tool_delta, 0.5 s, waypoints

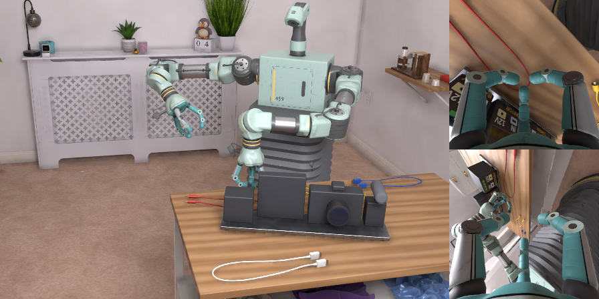R -105 665 1900, 57 67 -48, 31 37 88, 55, tips 0 -36 146, 30 17 147, -30 17 147. L 104 799 1698, 0 100 0, 20 0 98, 19, tips 0 19 132, 14 -9 131, -14 -9 131. Base. Camera 854, 1 36 93, 100 -2 0

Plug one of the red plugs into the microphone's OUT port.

R500500500500500500501t500500500i500500500m500500500 L498498555500500500505t500501501i503498501m497498501 B500500500
